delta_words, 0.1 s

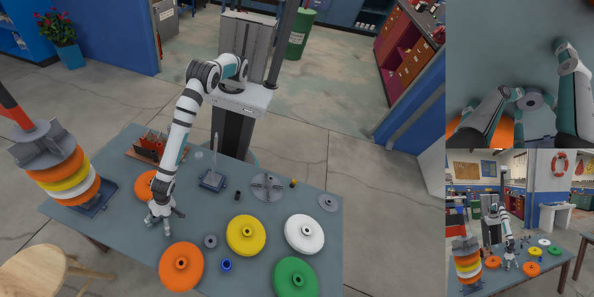R -196 899 395, -14 99 -2, -98 -14 -11, 52, tips 0 1 142, 91 -30 144, 33 41 147, -30 37 146, -92 -30 144. Base. Camera 913, 6 74 67, 100 -8 0

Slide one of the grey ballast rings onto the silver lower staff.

R left 1 up 12 near 1 tipaway 0 close 15t500508494i499501501m484487496r515492496l503501502 B500500500
